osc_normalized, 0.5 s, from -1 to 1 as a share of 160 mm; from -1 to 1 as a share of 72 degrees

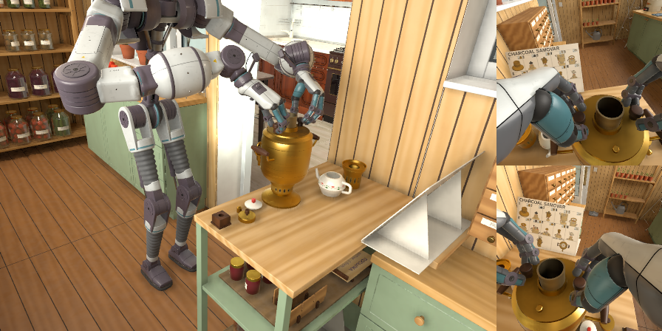R 662 -17 306, 7 42 -91, 99 -17 0, 29, tips 21 33 153, 34 82 155, 8 82 154. L 678 105 310, 1 -44 -90, -100 -4 1, 26, tips 21 -35 153, 34 -81 155, 8 -82 154. Base. Camera 1365 -955 708, -59 68 -43, 74 67 5

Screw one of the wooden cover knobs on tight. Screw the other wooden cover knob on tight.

[0.017, -0.005, 0.006, -0.002, -0.004, 0.482, 0.52, 0.000, 0.000, 0.000, 0.000, 0.000, 0.000, 0.006, 0.001, 0.000, -0.013, -0.011, 0.003, -0.005, -0.003, 0.492, 0.54, 0.000, 0.000, 0.000, 0.000, 0.000, 0.000, 0.006, 0.006, 0.000, 0.000, 0.000, 0.000]
